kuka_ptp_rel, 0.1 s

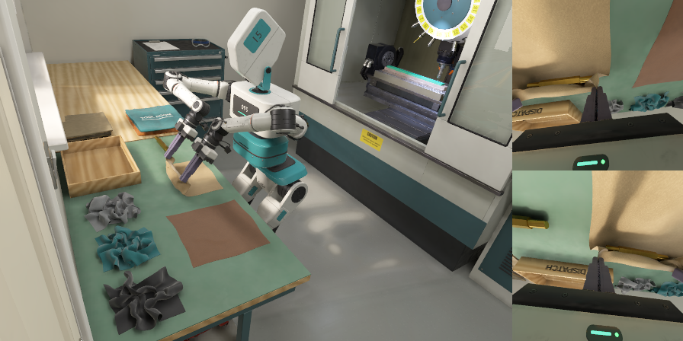R joints 101 28 -97 122 -120 90 -79, 489 -86 68, 61 -6 -79, 10 100 1, 2. L joints 123 35 -123 124 65 -60 92, 512 120 68, 61 -6 -79, 11 99 0, 2. Torso joints 229. Base. Camera 1026 1214 837, -54 -67 -51, -81 59 8

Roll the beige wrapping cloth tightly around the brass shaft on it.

R: PTP_REL {A1 -0.50, A2 -0.93, A3 -1.19, A4 1.49, A5 -2.22, A6 1.28, A7 2.28}
R: GRIP(0.0)
L: PTP_REL {A1 -1.31, A2 0.29, A3 -0.78, A4 2.31, A5 -5.23, A6 -1.19, A7 3.83}
L: GRIP(0.5)
